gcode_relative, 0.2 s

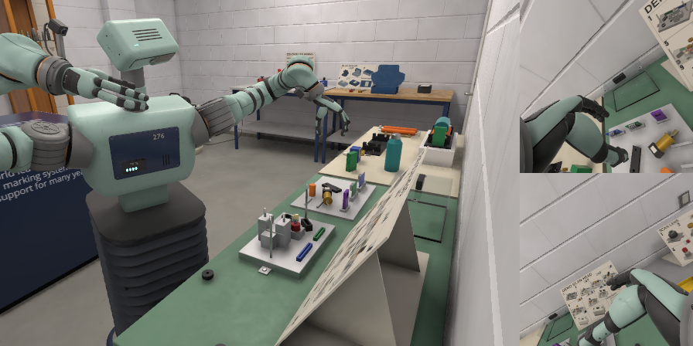R 400 -75 399, 3 95 -30, 98 -8 -16, 81, tips 13 -10 103, 18 89 104, 3 90 105. L 337 493 227, 0 0 -100, -67 -74 0, 58, tips 13 -6 104, 18 -76 106, 3 -77 105. Base. Camera 1022 -229 469, -78 52 -36, 56 83 -2

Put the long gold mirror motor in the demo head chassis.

T2 G91 G1 X0.7 Y0.1 Z-11.3 A0.0 B0.0 C0.0 S51.1
T2 M100 (index) 0.0 -3.4 0.1
T2 M100 (middle) 0.0 -3.6 0.0
